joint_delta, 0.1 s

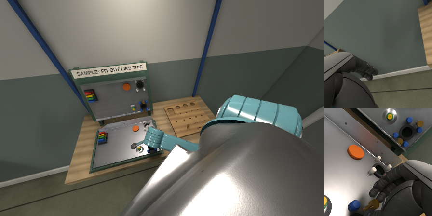R joints -9 19 -21 127 -20 -92 65, 337 -255 54, 2 2 -100, 76 -65 0, 22, tips 15 29 124, 24 65 125, 6 67 125. L joints 11 65 -5 144 49 -88 49, 361 302 255, 0 0 -100, -100 0 0, 96, tips 15 12 123, 21 -106 124, 4 -106 125. Torso joints 435. Base. Head -50 46. Camera 83 -61 633, 45 -53 -72, -76 -65 0

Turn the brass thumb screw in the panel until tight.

R462658514529686683364501t500500500i500500500m500499500 B500500500
